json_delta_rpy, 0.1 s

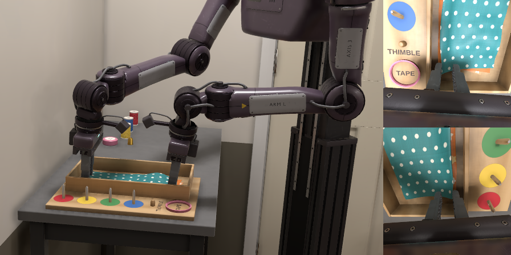R 552 -109 51, 0 -13 -99, 52 85 -11, 19. L 363 4 51, 7 -14 -99, -52 -85 8, 19. Base. Camera 906 1138 522, -44 -86 -26, -89 45 6

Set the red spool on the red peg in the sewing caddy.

{"right": {"position": {"x": -2.7, "y": -4.2, "z": 17.6}, "rotation": {"roll": 2.1, "pitch": -1.3, "yaw": -0.5}}, "left": {"position": {"x": -1.3, "y": -3.0, "z": 18.0}, "rotation": {"roll": 2.0, "pitch": -1.3, "yaw": 0.3}}}
